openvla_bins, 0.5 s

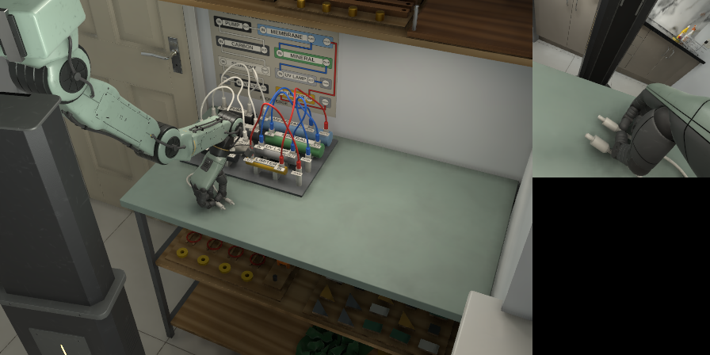R -162 83 1838, 12 77 63, -73 50 -47, 0, tips 22 46 129, 25 66 130, 8 53 88, -13 49 79. Base. Camera 1249, -4 -76 -65

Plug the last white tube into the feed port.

128 114 115 128 128 128 0 130 137 121 130 120 122 128 128 123 128 128 124 128 128 128
